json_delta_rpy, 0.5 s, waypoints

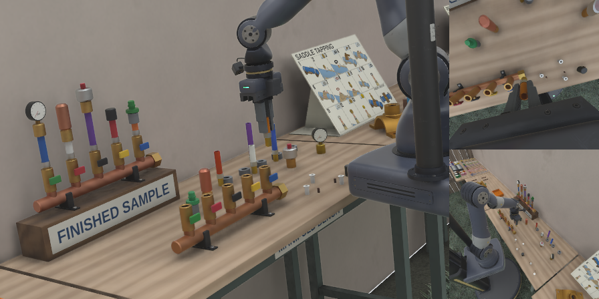R 356 219 184, 0 -1 -100, 25 -97 1, 15. Base. Camera -971 1297 562, 79 -57 -24, -60 -79 -13

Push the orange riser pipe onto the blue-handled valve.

{"arm": {"position": {"x": -40.5, "y": 49.9, "z": -21.6}, "rotation": {"roll": 0.6, "pitch": -0.3, "yaw": 0.0}, "grip": 0.00}, "base": {"forward": -0.1, "left": 0.0, "turn_left": 0.0}}
